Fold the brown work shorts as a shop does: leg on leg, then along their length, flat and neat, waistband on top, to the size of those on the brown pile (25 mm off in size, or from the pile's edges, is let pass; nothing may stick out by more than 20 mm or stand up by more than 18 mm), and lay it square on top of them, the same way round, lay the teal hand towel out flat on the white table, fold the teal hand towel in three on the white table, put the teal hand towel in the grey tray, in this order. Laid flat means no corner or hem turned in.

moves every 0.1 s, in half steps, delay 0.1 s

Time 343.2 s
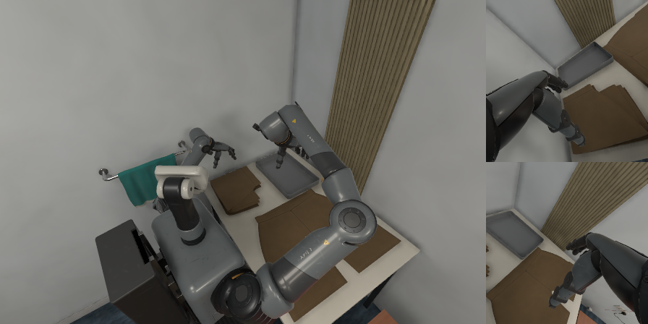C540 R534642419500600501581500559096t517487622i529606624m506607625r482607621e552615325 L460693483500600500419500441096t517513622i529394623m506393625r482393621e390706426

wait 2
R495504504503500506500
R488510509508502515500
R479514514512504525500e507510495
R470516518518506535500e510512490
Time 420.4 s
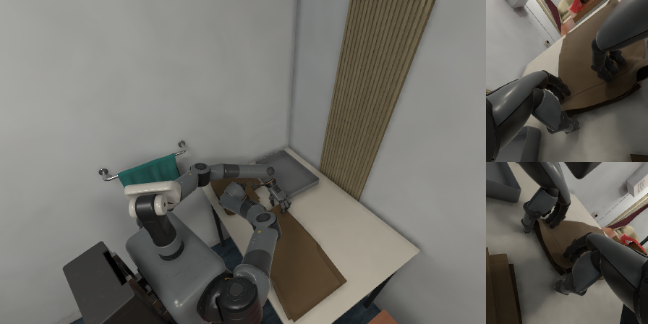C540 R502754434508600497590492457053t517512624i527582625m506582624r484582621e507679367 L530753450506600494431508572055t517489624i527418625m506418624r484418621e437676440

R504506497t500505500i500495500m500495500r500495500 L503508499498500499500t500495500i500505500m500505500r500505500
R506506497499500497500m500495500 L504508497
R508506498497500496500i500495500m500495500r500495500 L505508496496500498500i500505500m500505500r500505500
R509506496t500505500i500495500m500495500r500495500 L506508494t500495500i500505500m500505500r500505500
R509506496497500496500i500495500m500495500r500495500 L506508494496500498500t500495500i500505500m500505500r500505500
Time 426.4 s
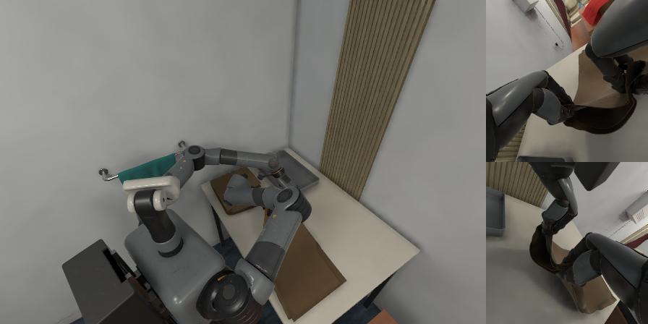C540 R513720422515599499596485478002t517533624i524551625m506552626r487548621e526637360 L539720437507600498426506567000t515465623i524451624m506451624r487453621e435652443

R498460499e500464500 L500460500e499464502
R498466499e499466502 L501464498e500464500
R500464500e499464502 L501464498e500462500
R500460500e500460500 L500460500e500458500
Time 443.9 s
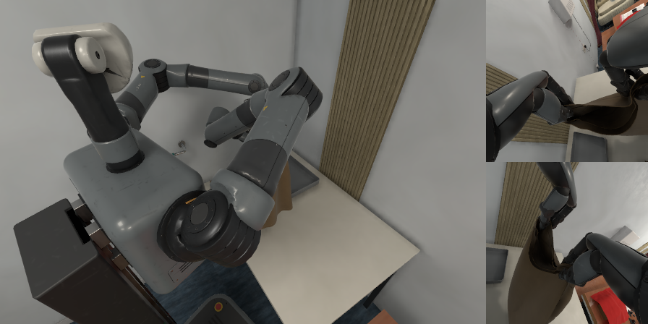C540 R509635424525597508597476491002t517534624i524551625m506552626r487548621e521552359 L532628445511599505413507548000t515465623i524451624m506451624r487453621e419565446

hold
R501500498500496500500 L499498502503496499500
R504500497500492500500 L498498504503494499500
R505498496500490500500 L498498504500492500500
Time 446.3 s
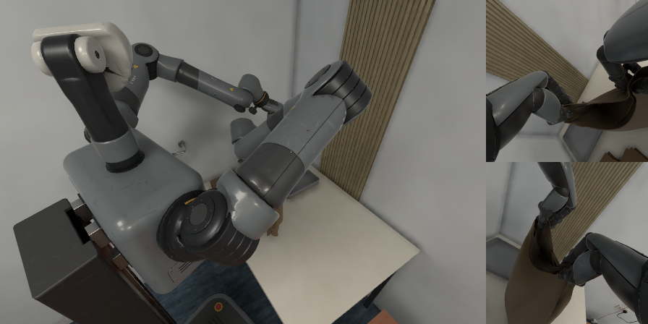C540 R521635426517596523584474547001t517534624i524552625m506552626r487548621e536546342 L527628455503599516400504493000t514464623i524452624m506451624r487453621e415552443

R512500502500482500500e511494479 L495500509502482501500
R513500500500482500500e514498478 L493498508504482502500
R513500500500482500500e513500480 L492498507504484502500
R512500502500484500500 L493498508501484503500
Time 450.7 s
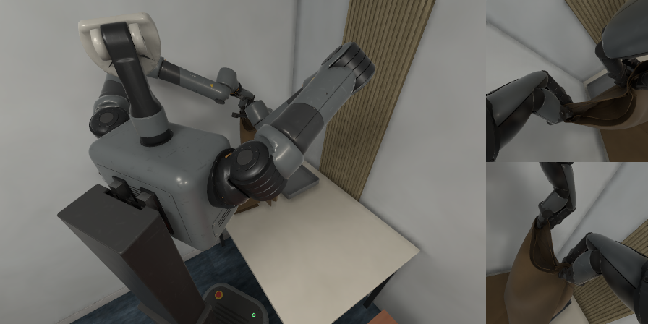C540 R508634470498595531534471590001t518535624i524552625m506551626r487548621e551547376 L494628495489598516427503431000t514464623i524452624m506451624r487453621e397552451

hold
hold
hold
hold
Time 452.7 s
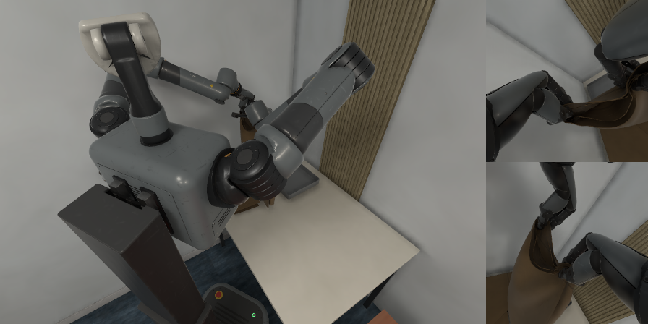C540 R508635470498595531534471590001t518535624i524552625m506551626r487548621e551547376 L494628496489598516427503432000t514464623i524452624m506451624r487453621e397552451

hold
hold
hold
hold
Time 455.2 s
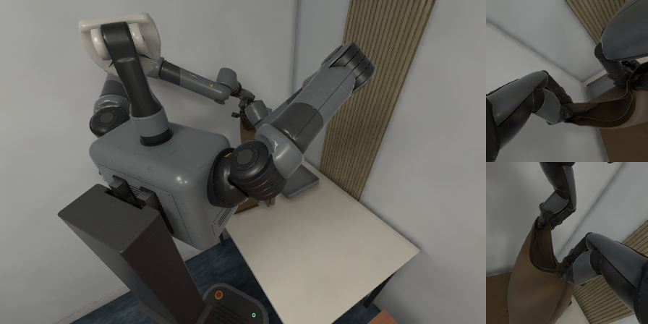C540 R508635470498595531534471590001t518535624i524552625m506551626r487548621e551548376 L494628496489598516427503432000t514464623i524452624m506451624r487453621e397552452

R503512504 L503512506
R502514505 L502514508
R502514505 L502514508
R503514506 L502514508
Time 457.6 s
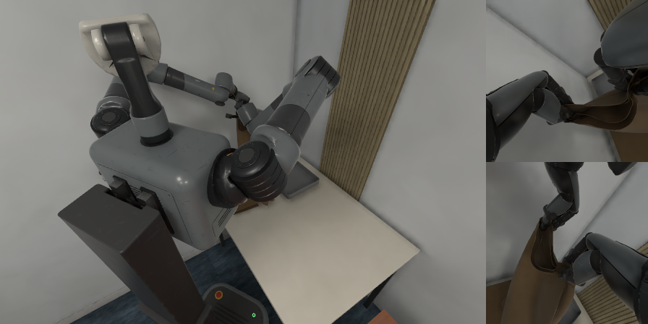C540 R499645489498595531534472590001t518535624i524552625m506551626r487548621e539558392 L487639515487598516427502432000t514464623i524452624m506451624r487453621e398559454

R485500515 L486500517
R486498513 L486500513
R483498511 L481500510
R478498506 L476502507
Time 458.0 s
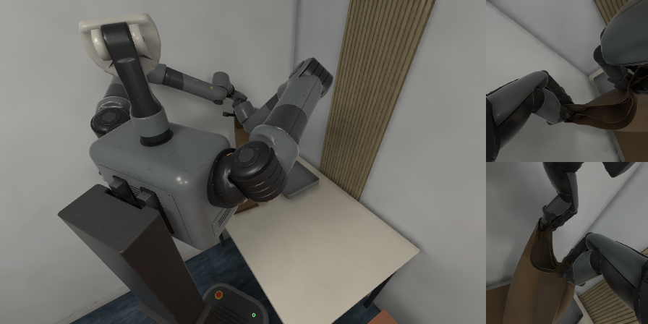C540 R496645492498595531534472590001t518535624i524552625m506551626r487548621e536559394 L484639518487598516427502432000t514464623i524452624m506451624r487453621e397560454

R474496502e481496510 L473502504e484494496
R470496500e479492509 L472500501
R471496498 L471500498
R472496496 L471502495
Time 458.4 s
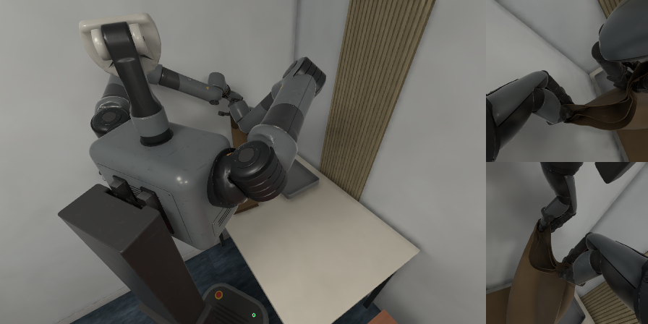C540 R490644493498595531534472590001t518535624i524552625m506551626r487548621e532559396 L479639519487598516427502432000t514464623i524452624m506451624r487453621e392559453

R473498495 L473502495
R473498495 L475502496
R475498496 L477502497
R478498495 L478504495
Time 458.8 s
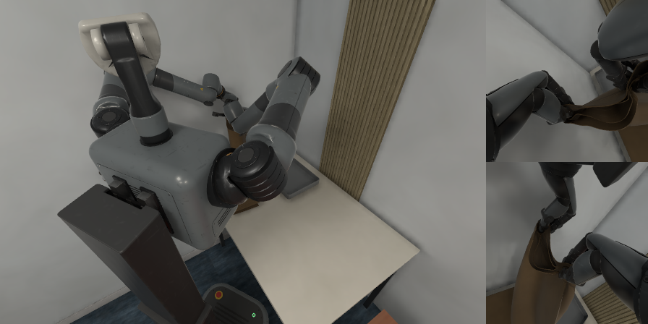C540 R485644492498595531534472590001t518535624i524552625m506551626r487548621e529559397 L473640519487598516427502432000t514464623i524452624m506451624r487453621e387559452

R480500496 L478504495
R480500496 L479504493
R481500494 L479504493
R481500494e485498506 L481504494
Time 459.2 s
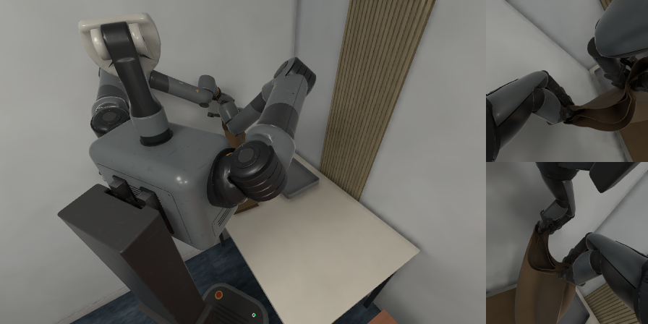C540 R480644491498595531534472590001t518535624i524552625m506551626r487548621e527560398 L468641518487598516427502432000t514464623i524452624m506451624r487453621e383559451

R481502494e484494505 L481504494
R481502492e486496504 L481502494
R481502492e491502504 L483504493
R481500492 L484504491
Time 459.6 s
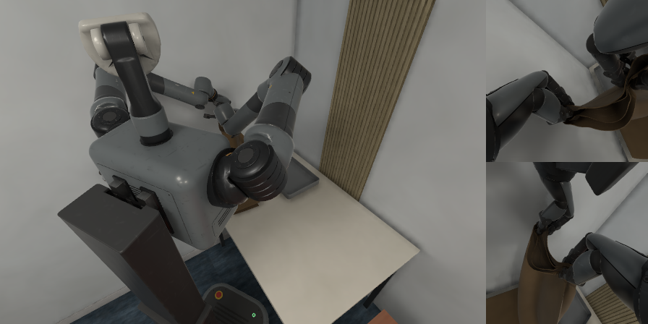C540 R476645490498595531534472590001t518535624i524552625m506551626r487548621e525559399 L464642517487598516427502432000t514464623i524452624m506451624r487453621e380559450

R483502493 L486502492
R485502494 L486504492
R486502492 L485504494
R486500492 L485504494
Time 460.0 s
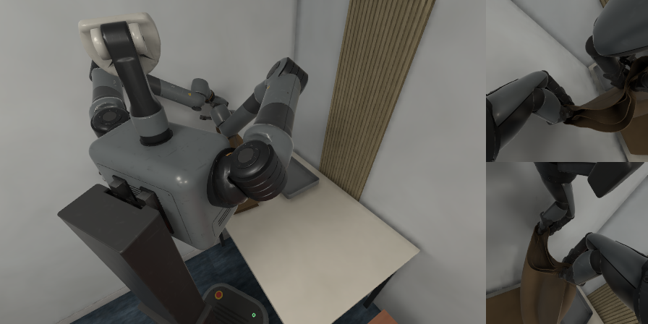C540 R473646489498595531534472590001t518535624i524552625m506551626r487548621e523560400 L460644515487598516427502432000t514464623i524452624m506451624r487453621e377560448

R486500492 L486504492
R488502493 L489504492
R490502493 L490502493
R492502493 L492500493
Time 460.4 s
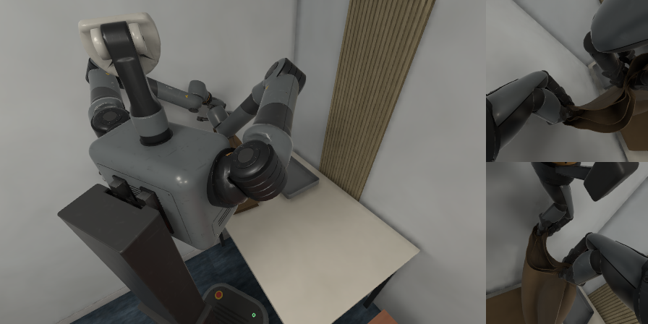C540 R470646487498595531534472590001t518535624i524552625m506551626r487548621e522560401 L458645514487598516427502432000t513464623i524452624m506451624r487453621e374560447

L495500497
hold
hold
hold
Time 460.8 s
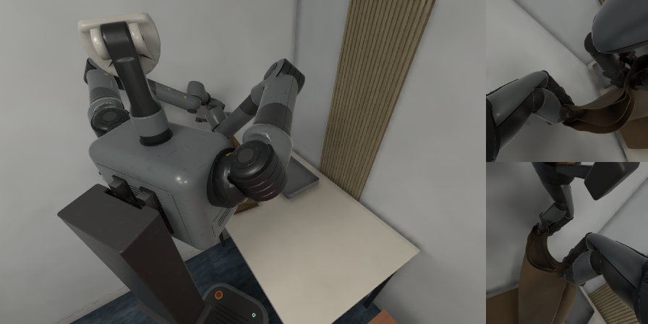C540 R469647487498595531534472590001t518535624i524552625m506551626r487548621e522561401 L457645514487598516427502432000t513464623i524452624m506451624r487453621e374560447

hold
L499498497
R499496497
hold
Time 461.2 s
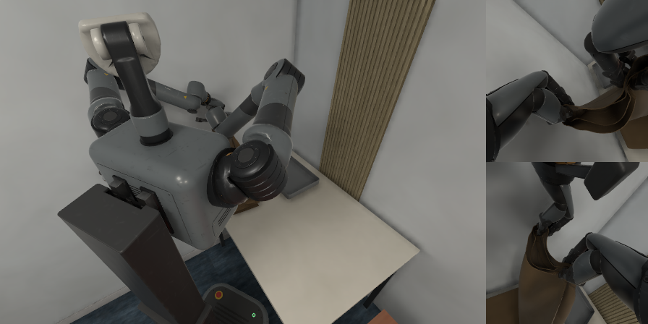C540 R469647487498595531534472590001t518535624i524552625m506551626r487548621e522561401 L457645514487598516427502432000t513464623i524452624m506451624r487453621e374560447

hold
hold
hold
hold
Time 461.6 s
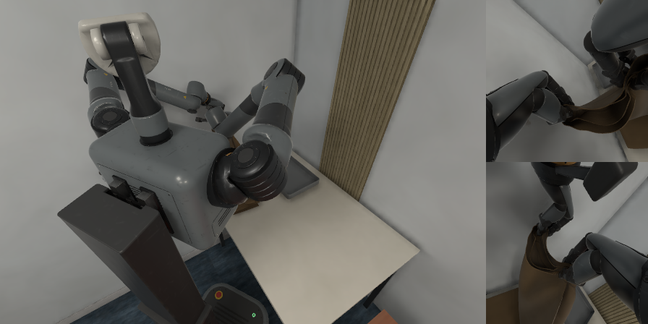C540 R469646487498595531534472590001t518535624i524552625m506551626r487548621e522560401 L457645514487598516427502432000t513464623i524452624m506451624r487453621e374560447

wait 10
R501496498
R506490501 L505492503
R511484506 L511484506
R514480508 L517478507
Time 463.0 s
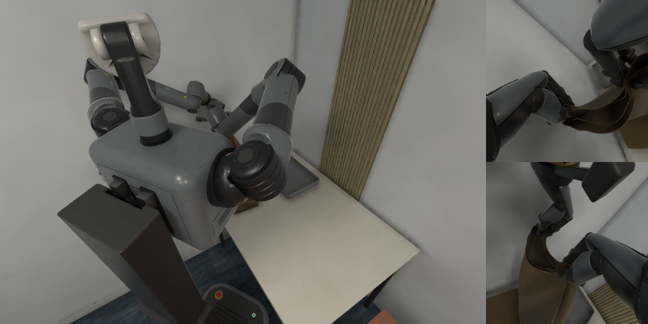C540 R470645487498595531534472590001t518535624i524552625m506551626r487548621e523560400 L457644514487598516427502432000t513464623i524452624m506451624r487453621e375560447

R517478507e504482493 L519476508e517484502
R520476509 L519474511
R523474512 L523472512
R525474513 L525474513
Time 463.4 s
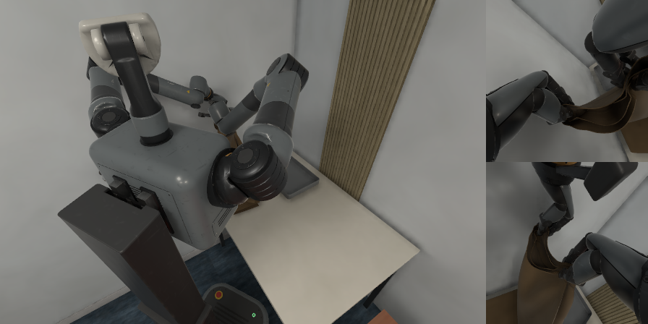C540 R474640489498595531534472590001t518535624i524552625m506551626r487548621e525556399 L461639516487598516427502432000t513464623i524452624m506451624r487453621e379557448

R526478514 L526478514
R530482516 L529480518
R532486517 L532484517
R536486517e508490493 L533486518
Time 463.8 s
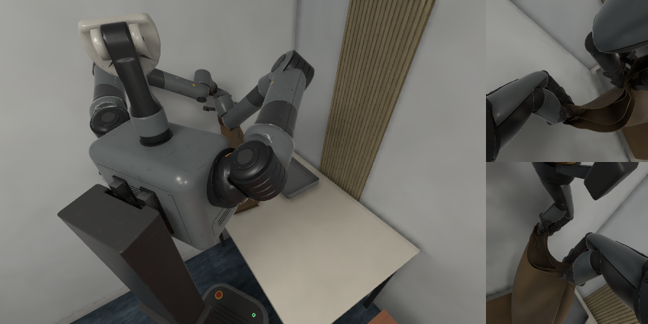C540 R479636493498595531534472590001t518535624i524552625m506551626r487548621e528555397 L467634520487598516427502432000t513464623i524452624m506451624r487453621e385556450

R536488517 L535488519
R535488519 L535488519
R535490519 L534488521
R537490520 L536488522
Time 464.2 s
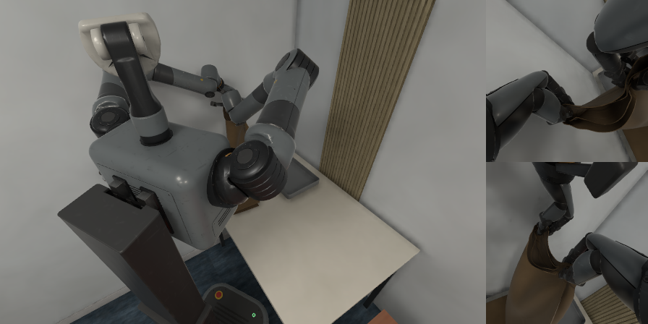C540 R487634497498595531534472590001t518535624i524552625m506551626r487548621e530554396 L475632524487598516427501432000t513464623i524452624m506451624r487453621e393556452

R538492518 L537492520
R538492518 L537492520e543502505
R536492517 L537492520
R533492518e503500499 L535492519
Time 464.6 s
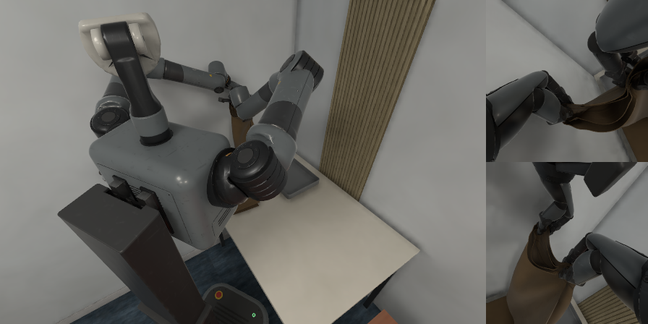C540 R495632502498595531534472590001t518535624i524552625m506551626r487548621e532555395 L483630529487598515427501432000t513464623i524452624m506451624r487453621e402557454

R533494518 L532494517
R530496516 L529494518503500499500
R526498514 L527498517
R524498511 L525498513
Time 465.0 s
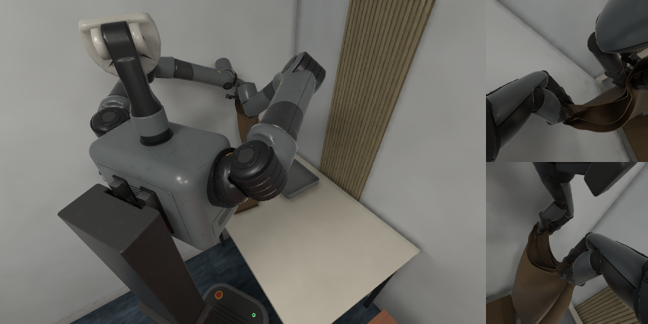C540 R502632506498595531534472590001t518535624i524552625m506551626r487548621e533557395 L490629532487598516427502432000t513464623i524452624m506451624r487453621e410560455

R520498509 L521498511
R513496505
L502498501
hold
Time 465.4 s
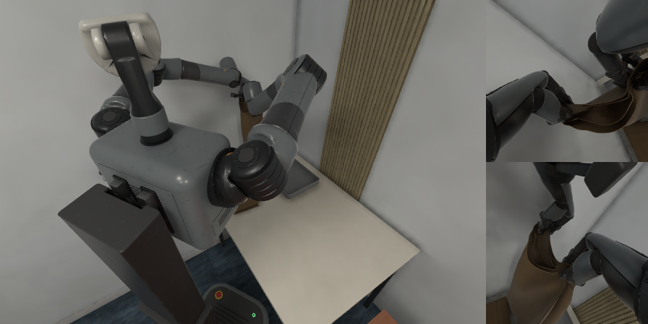C540 R506632508498595531534472590001t518535624i524552625m506551626r487548621e534557395 L494629535488598516427502432000t513464623i524452624m506451624r487453621e413562455

hold
hold
hold
hold
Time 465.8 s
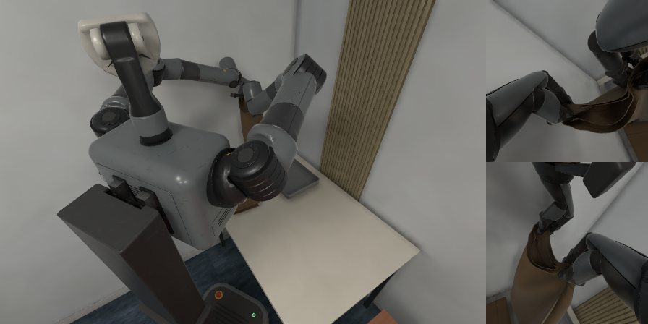C540 R506632508498595531534472590001t518535624i524552625m506551626r487548621e534557395 L494629535488598516427502432000t513464623i524452624m506451624r487453621e413562455

hold
hold
hold
hold
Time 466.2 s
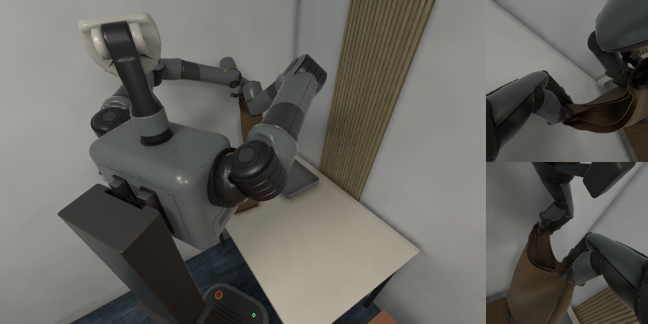C540 R506632508498595531534472590001t518535624i524552625m506551626r487548621e534557395 L494629535488598516427502432000t513464623i524452624m506451624r487453621e413562455

hold
hold
R497504496 L496504498
R492508493 L491508495
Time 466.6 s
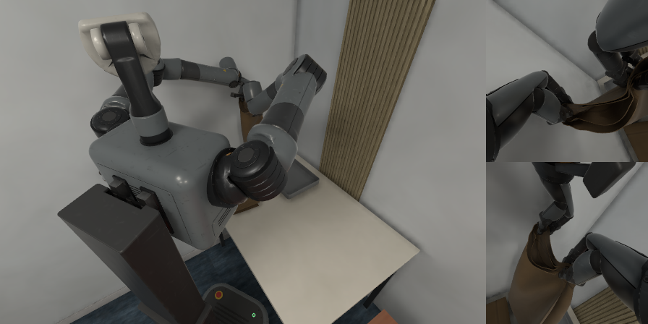C540 R506632508498595531534472590001t518535624i524552625m506551626r487548621e534558395 L494629535488598516427502432000t513464623i524452624m506451624r487453621e413562455

R489512492 L488512493
R489512492e494500503 L488512493
R489514492 L489514492
R489514492 L487516491
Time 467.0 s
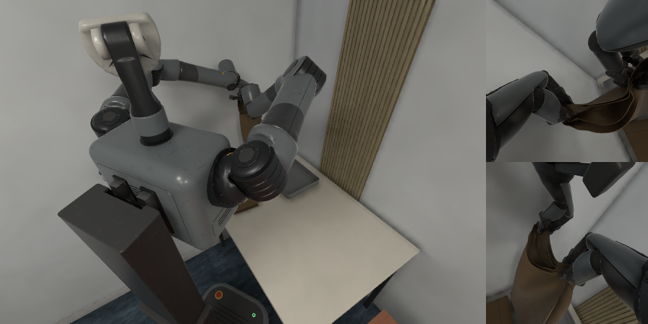C540 R504635507498595531534472590001t518535624i524552625m506551626r487548621e533558396 L492632533488598516427502432000t513464623i524452624m506451624r487453621e410562455

R487516491 L487518491e491496500
R487518491 L487520491
R487520491 L487520491
R487522491 L486524492
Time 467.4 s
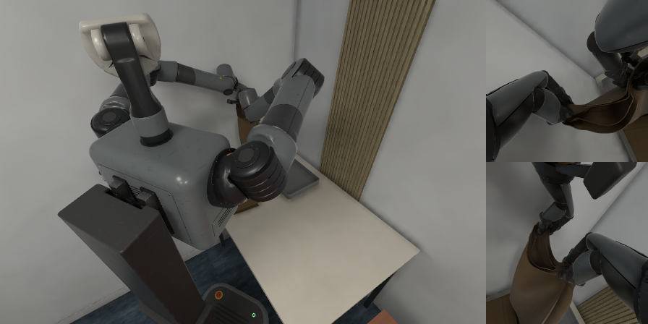C540 R501639505498595531534472590001t518535624i524552625m506551626r487548621e533561396 L489637532488598516427502432000t513464623i524452624m506451624r487453621e408562455

R484524491 L486526492
R484526491 L484528491
R485526490 L484526491
R485524490e494512506 L483524489
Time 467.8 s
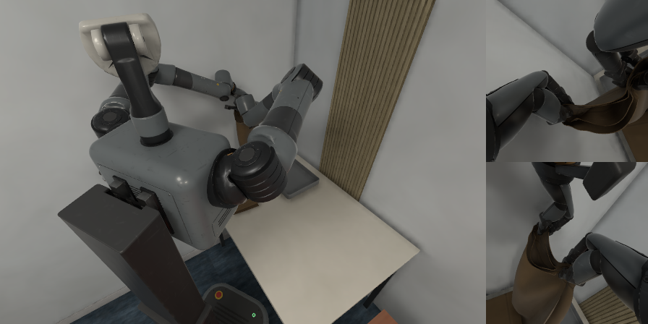C540 R498644503498595531534472590001t518535624i524552625m506551626r487548621e533565397 L486643530488598517427502432000t513464623i524452624m506451624r487453621e405564456

R482522488e492510507 L482524488
R480520487e492510507 L480522487
R476522485 L476522485
R476520485 L474520486
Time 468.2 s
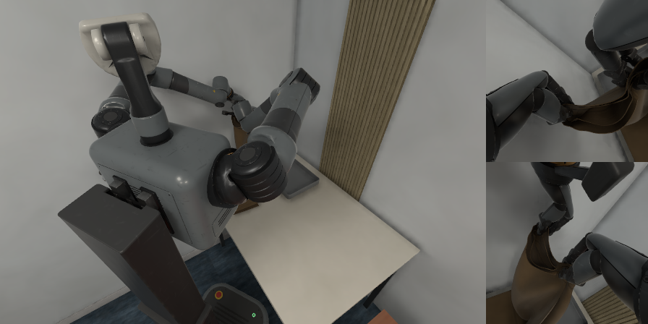C540 R494650501498595531534472590001t518535624i524552625m506551626r487548621e531567399 L482648528488598517427502432000t513464623i524452624m506451624r487453621e401565456

R475520484 L475522484
R473518483 L473518483
R471516482 L471518482
R471516482 L471516482
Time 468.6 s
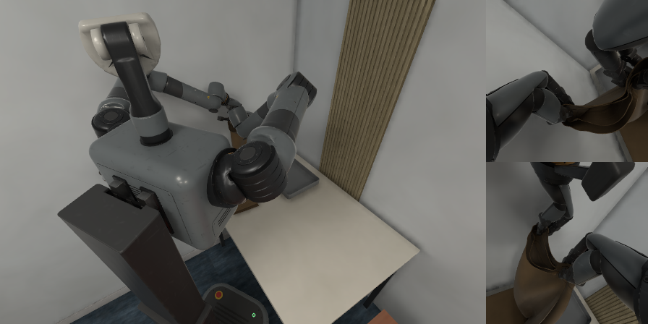C540 R488654498498595531534472590001t518535624i524552625m506551626r487548621e530570400 L476652525488598517427502432000t513464623i524452624m506451624r487453621e394567455

R471514482e485504506 L471514482498500499500e477498497
R471512482e485504508 L471512482
R472508485e488502505 L473510483
R473510483e488504505 L473510483
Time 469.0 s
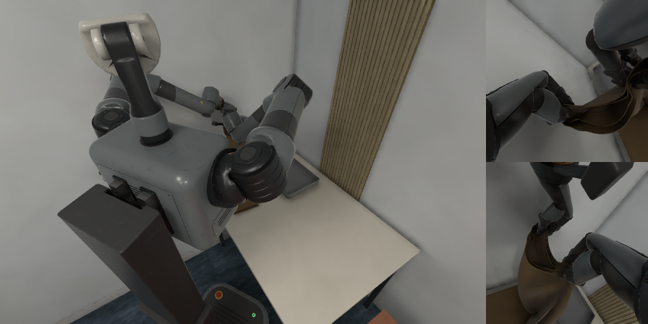C540 R482657494498595531534472590001t518535624i524552625m506551626r487548621e527571401 L470656521488598516427502432000t513464623i524452624m506451624r487453621e388567454

R473508483 L474508481
R473508483 L473508483
R472506485 L475506484
R473506483 L475508484
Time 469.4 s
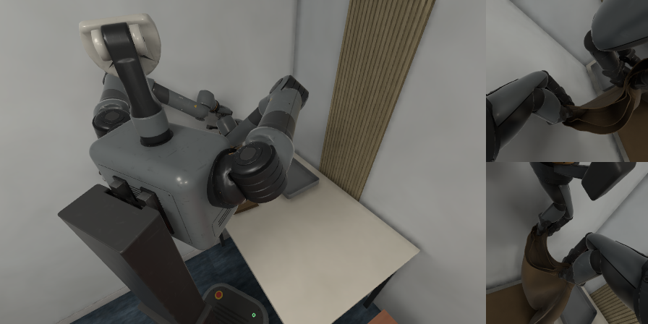C540 R476659491498595531534472590001t518535624i524552625m506551626r487548621e525572402 L464658518488598516427502432000t513464623i524452624m506451624r487453621e382568452

R475506484 L475506484
R476506485 L475504484
R475504487e486498504 L476504485
R475502487e484496505 L476504485
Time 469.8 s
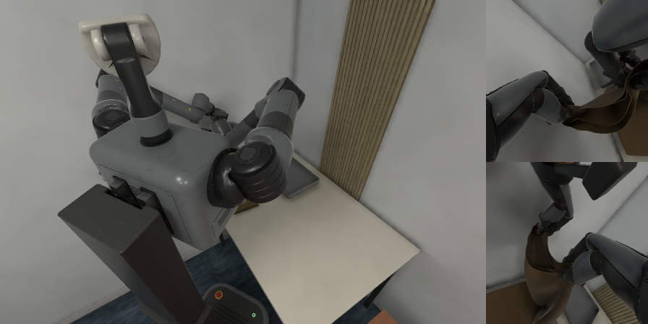C540 R470661488498595531535472590001t518535624i524552625m506551626r487548621e522573403 L458659515488598516427502432000t513464623i524452624m506451624r487453621e377568450

R478500486 L478502486
R480502487 L479502489
R482502488 L482502488
R483500489 L483502489
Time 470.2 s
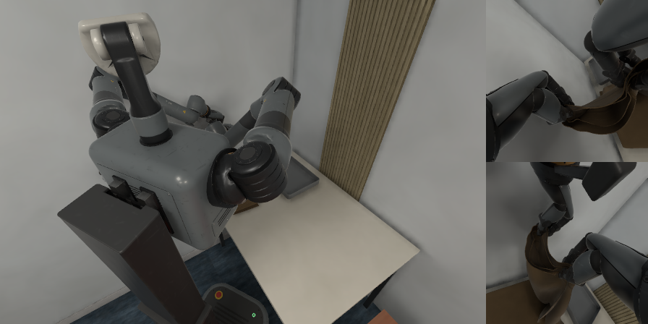C540 R466661485498595531534472590001t518535624i524552625m506551626r487548621e520574404 L453660512488598516427502432000t513464623i524452624m506451624r487453621e373568448

R482500490 L485500490
R486500492 L487498491
L491498495
R497498496 L496500498
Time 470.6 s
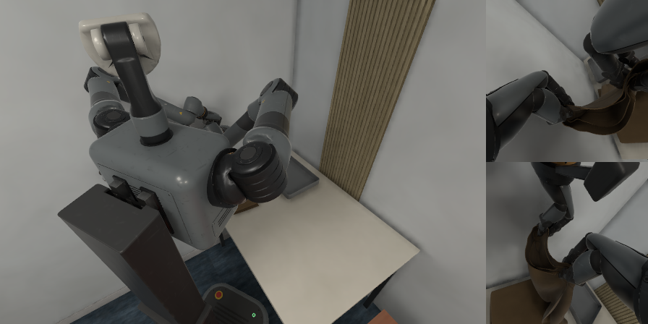C540 R463662483498595531534472590001t518535624i524552625m506551626r487548621e519574404 L450660510488598516427502432000t513464623i524452624m506451624r487453621e370568447

hold
hold
hold
hold
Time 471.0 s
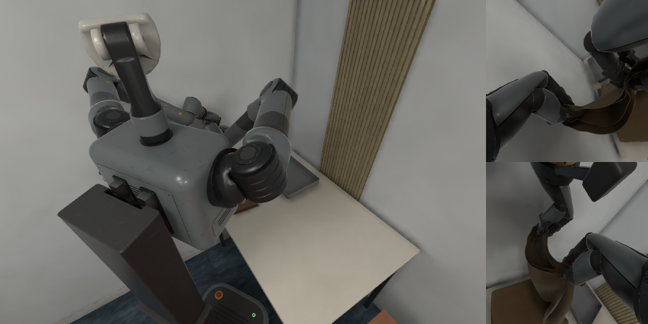C540 R462662483498595531534472590001t518535624i524552625m506551626r487548621e519574404 L450660510488598516427502432000t513464623i524452624m506451624r487453621e370568447

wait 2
L501498498
hold
R497500496 L497498496
R492498493 L492498493
R484498491 L485498490
